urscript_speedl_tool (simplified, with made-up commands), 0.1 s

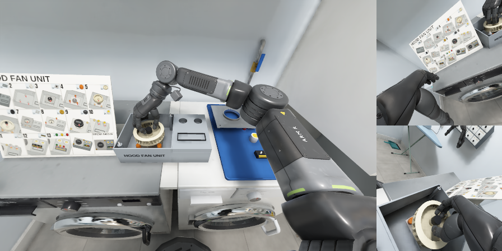R -140 352 365, 1 100 0, -89 0 -46, 26, tips 15 27 124, 24 68 126, 6 68 125, -10 41 65, -21 39 59. L -488 240 24, 0 100 0, 25 0 -97, 96, tips 15 12 123, 21 -106 124, 4 -106 125, -13 -107 122, -28 -104 102. Base. Head -20 35. Camera 444, 3 67 74, 100 -5 0

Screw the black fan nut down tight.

right: speedl(in_tool([0.001, 0.002, 0.004, -0.01, 0.01, -2.07]), a=5)
right: rq_move(186)
right: set_thumb([0.000, 0.000, 0.000])
right: set_index([0.000, 0.000, 0.000])
right: set_middle([0.000, 0.000, 0.000])
right: set_ring([0.000, 0.000, 0.000])
right: set_little([0.000, 0.000, 0.000])
left: speedl(in_tool([0.000, 0.000, 0.000, 0.00, 0.00, 0.00]), a=5)
left: rq_move(0)
left: set_thumb([0.000, 0.000, 0.000])
left: set_index([0.000, 0.000, 0.000])
left: set_middle([0.000, 0.000, 0.000])
left: set_ring([0.000, 0.000, 0.000])
left: set_little([0.000, 0.000, 0.000])
set_base([0.000, 0.000, 0.00])
set_head([0.00, 0.00])
